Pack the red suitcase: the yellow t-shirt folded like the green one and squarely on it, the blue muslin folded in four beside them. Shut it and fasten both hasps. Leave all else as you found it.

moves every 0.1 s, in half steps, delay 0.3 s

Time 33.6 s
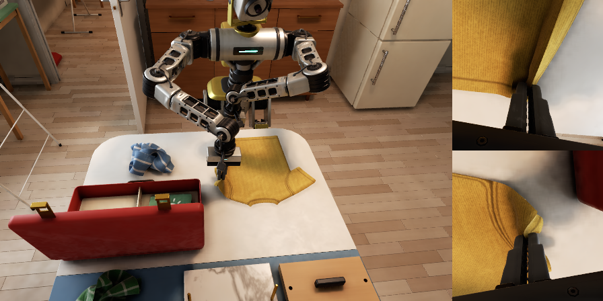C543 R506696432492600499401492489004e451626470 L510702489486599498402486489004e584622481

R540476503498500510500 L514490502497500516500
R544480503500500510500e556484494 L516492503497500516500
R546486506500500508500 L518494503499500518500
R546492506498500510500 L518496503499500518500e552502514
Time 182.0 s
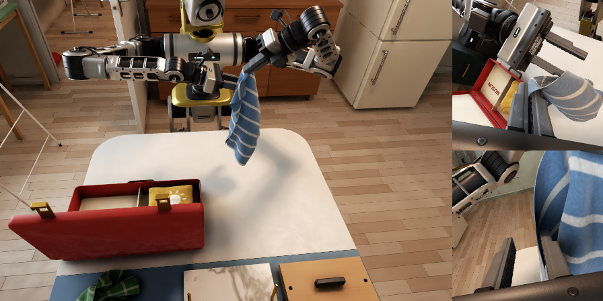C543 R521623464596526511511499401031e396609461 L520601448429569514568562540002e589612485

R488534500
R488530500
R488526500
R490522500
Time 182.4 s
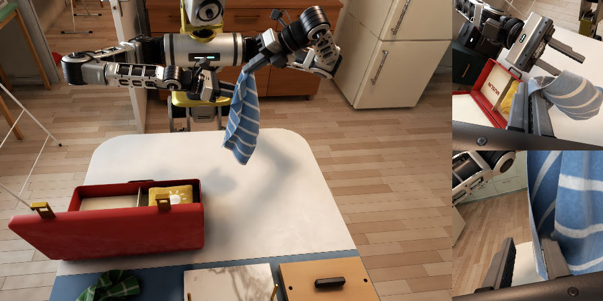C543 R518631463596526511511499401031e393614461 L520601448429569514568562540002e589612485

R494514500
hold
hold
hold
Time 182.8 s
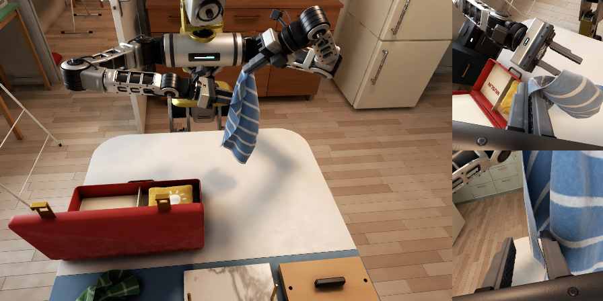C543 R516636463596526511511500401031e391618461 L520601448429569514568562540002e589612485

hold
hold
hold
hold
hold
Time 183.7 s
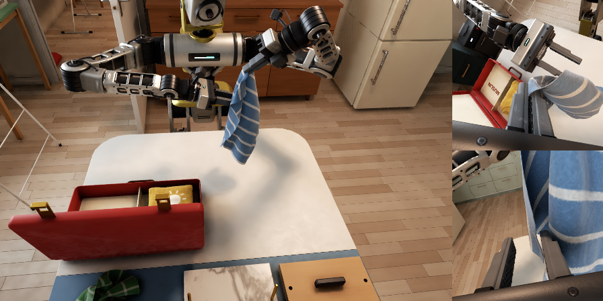C543 R516636463596526511511499401031e391618461 L520601448429569514568562540002e589612485

R510504496502500500490e510496494
R510504494e512498494
R508502494500500500488e510506494
R504502492e508508496
R502500490500500500488e502506498
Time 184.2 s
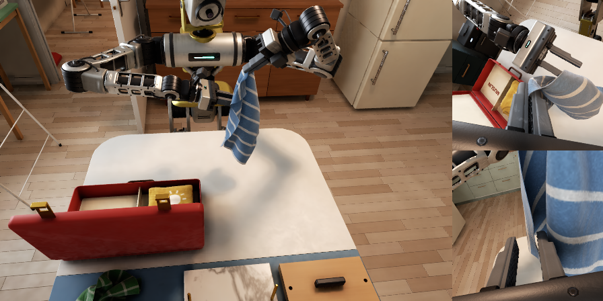C543 R518637462596526511511500401012e393618461 L520601448429569514568562540002e589612485

Re500502500
R500500498
hold
R500500498
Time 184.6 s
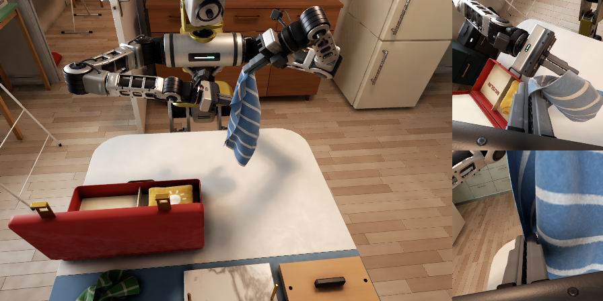C543 R518637461596526511511500401002e394619460 L520601448429569514568562540002e589612485

hold
hold
hold
hold
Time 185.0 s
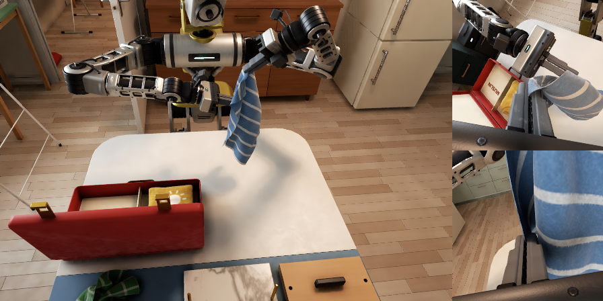C543 R518637461596526511511500401002e394619460 L520601448429569514568562540002e588612485

hold
hold
hold
hold
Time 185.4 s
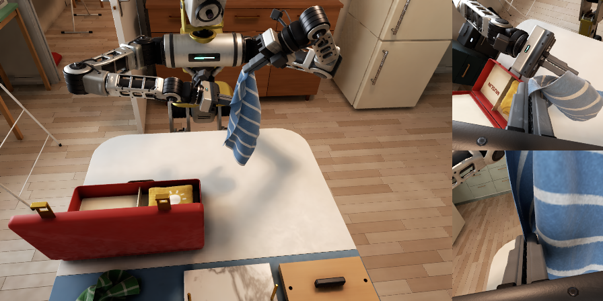C543 R518637461596526511511500401002e394619460 L520601448429569514568562540002e588612485

hold
R488498498500500506500 L500500500500492500500
R476498497498502510500 L500500500500486500500
R470498497496504512500 L502500502500482500500
R468498495496504514500 L502502502500480500500e521498521
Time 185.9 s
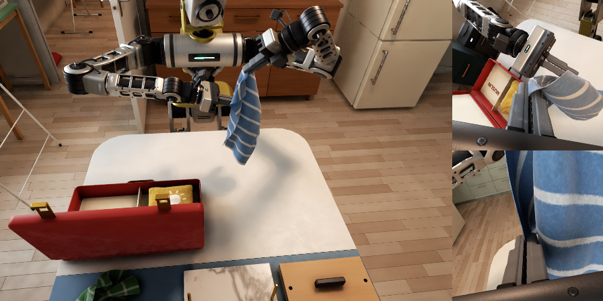C543 R516637460595528511511500401002e393619461 L520601448428569511566562543002e589612486

R468496495497504516500 L502502500500478500500
R466494493497504516500 L502502500500478500500
R466492493495504516500 L502502500500476500500
R466490493495504518500 L502502500500474500500
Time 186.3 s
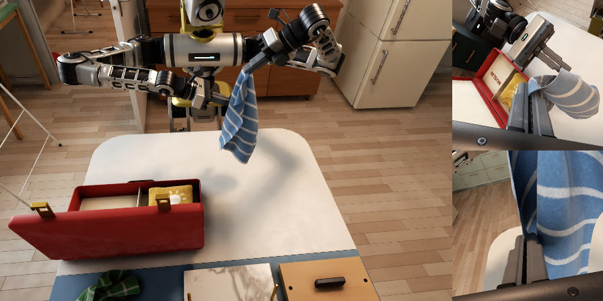C543 R509636459592539507508498400002e388612465 L520602448428569500559562552002e593612490

R466490493495504520500 L504502502500474500500
R466490489495506520500 L504502500500472500500
R468486489493506518500e491464524 L504504500500472498500
R468484487491506518500 L504504500502472496500e511484522
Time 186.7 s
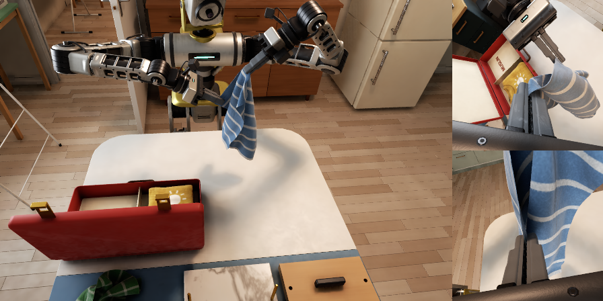C543 R503634458587549503506496400002e384606469 L520602448429569487549562562002e597612494

R470480485491508520500 L506502500502470494500
R470476485491508520500 L506504500502470492500
R473474483491508520500 L506506502504470492500
R473472481491508520500 L506506502504470492500
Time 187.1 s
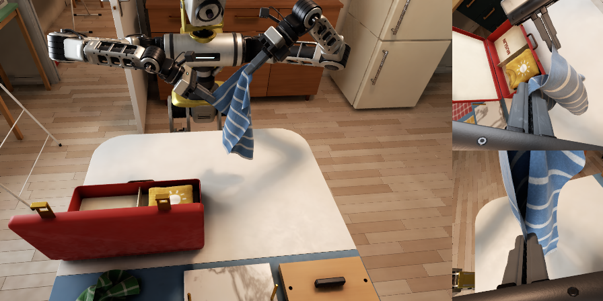C543 R496631455579561496501491400002e382599474 L521603448435571473536560571002e600610499

R477472483489508520500 L506506500502470492500
R481470483489508518500 L506506500502470492500
R484472485489506518500 L504506500504472492500
R488474486491506518500 L504506500506474492500
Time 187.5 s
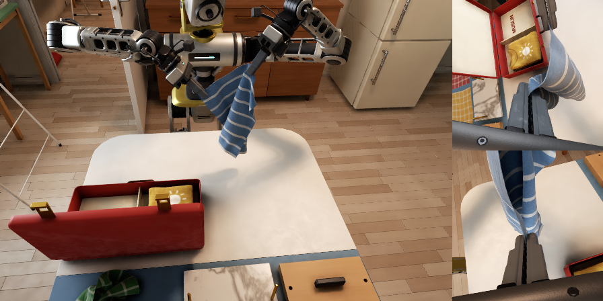C543 R490625451569572487497484401002e383592477 L523604448447575461522557580002e600606501

R490476488489506518500 L506506500508474492500
R492476490489506518500 L506506502508474492500
R492476490489506516500 L504506502508474492500
R492476488489504516500e520470513 L504508500508476492500
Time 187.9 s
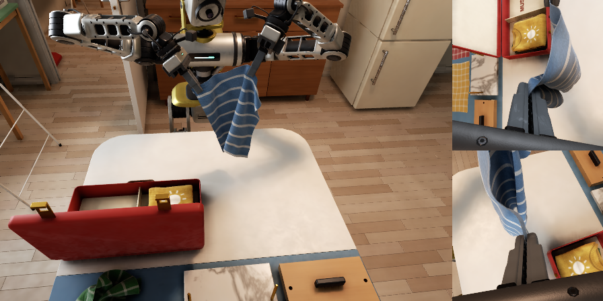C543 R487619448558579478496476403002e386586479 L524606448461580455508552585002e598602500

R494478490489504516500 L504506500508478492500
R496478492490504514500 L504506500508478494500
R496480492492504512500 L504506500508480494500e488478498
R496482492492504512500 L504506500506482494500
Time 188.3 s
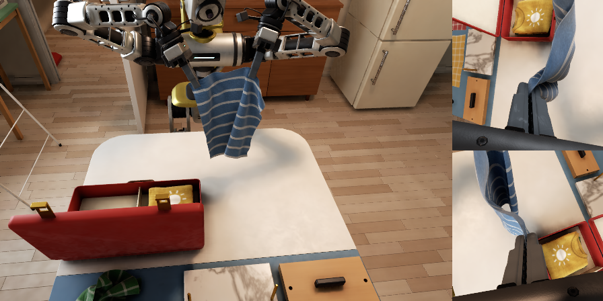C543 R485614446547583470496468405002e391580481 L525607449474585454495546588002e595598499

R498484494492504512500 L504504502506484496500
R500486494494502510500 L504506502506486496500
R500492496 L502502500502490498500
hold
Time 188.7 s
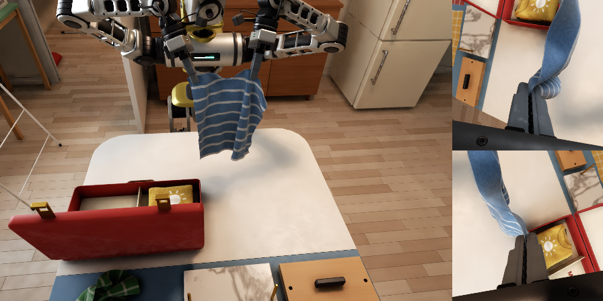C543 R485610445538585463496462408002e395575482 L526608449484588455484542589002e593595498

hold
hold
hold
hold
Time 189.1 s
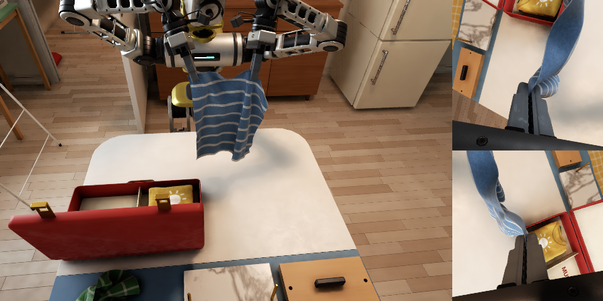C543 R485609444536585462497461408002e396574483 L526609449486588455480542589002e592594498

hold
hold
hold
hold
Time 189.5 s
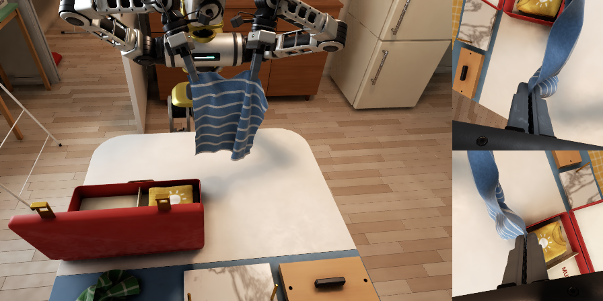C543 R485609444536585462497461408002e396574483 L526609449486588455480542589002e592594498

hold
hold
hold
L500500500500500500509
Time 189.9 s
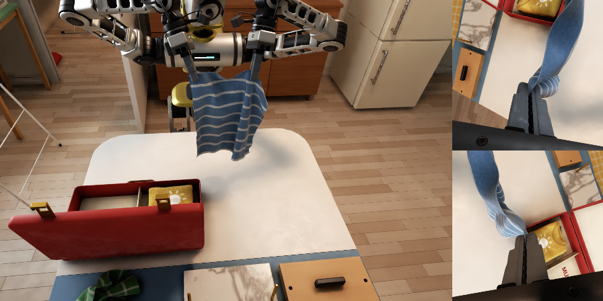C543 R485609444536585462497461408002e396574483 L526609449486588455480542589002e592594498

hold
L504500500
L510500500
L512502502
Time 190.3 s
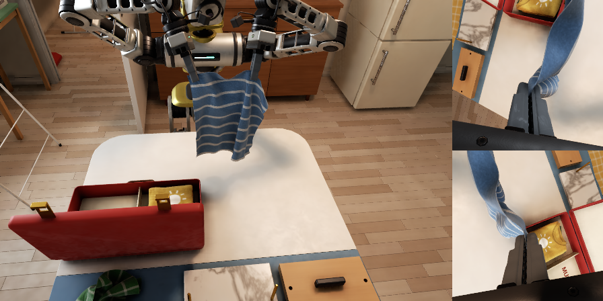C543 R485609444536585462497461408002e396574483 L526609449486588455480542589002e592594498

L512500502
L512500502
L512500500
L510500500
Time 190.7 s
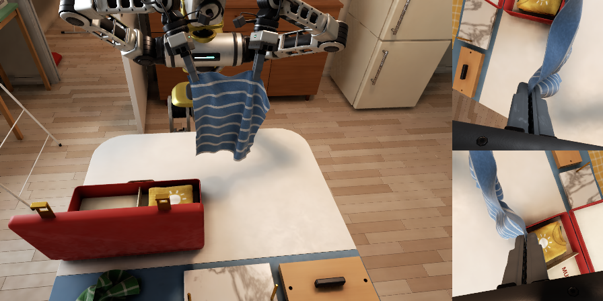C543 R485609444536585462497461408002e396574483 L528609449486588455480542589002e594595499

L510500500
L512500502
L512500502
L512500502
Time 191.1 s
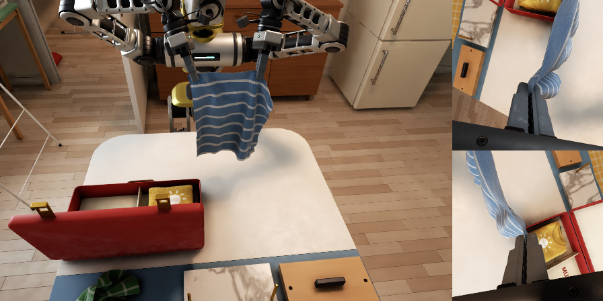C543 R485609444536585462497461408002e396574483 L530609449486588456480542589002e595596500

L512500500
L512500500
L510500500
L512500502
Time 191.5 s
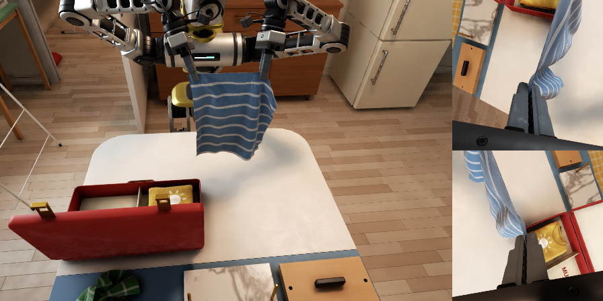C543 R485609444536585462497461408002e396574483 L533609450486588455480542589002e597597501

L512500502
R498500500500502502500 L514500502
L514500500
L514500500
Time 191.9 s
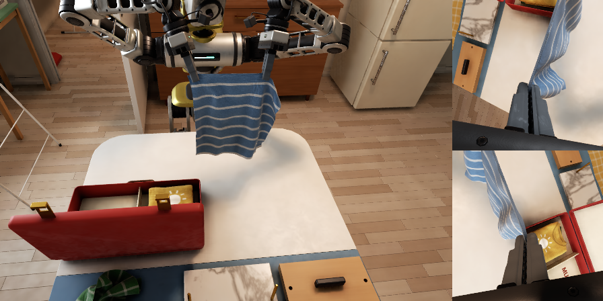C543 R485609444536585462497461408002e396574482 L535609450486588455480542589002e598598503

L514500500
hold
hold
hold
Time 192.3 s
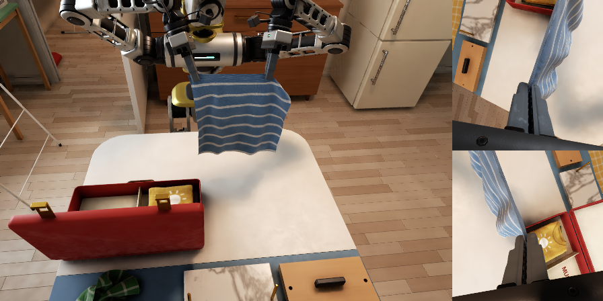C543 R485609444536585462497461408002e397574482 L538609450486588455480542589002e599599504

hold
hold
hold
hold
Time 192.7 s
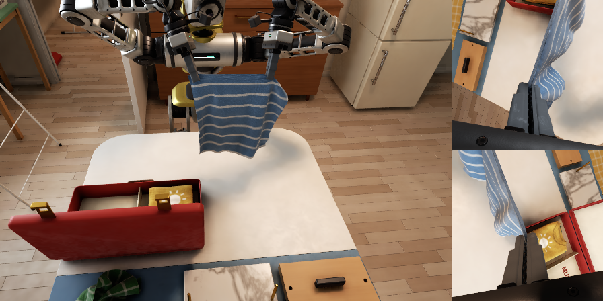C543 R485609444536585462497461408002e397574482 L538609450486588455480542589002e599599504

hold
hold
hold
hold
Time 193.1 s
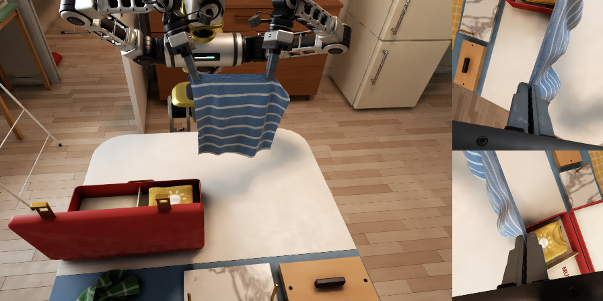C543 R485609444536585462497461408002e397574482 L538609450486588455480542589002e599599504

hold
hold
hold
hold
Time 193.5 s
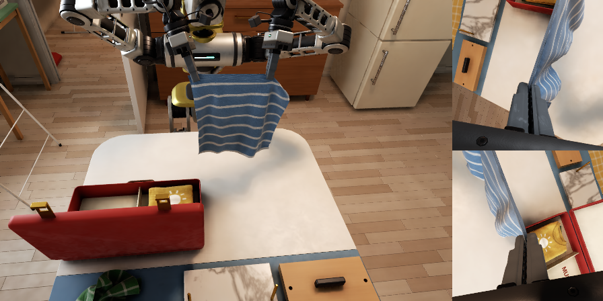C543 R485609444536585462497461408002e397574482 L538609450486588455480542589002e599599504

hold
hold
hold
hold
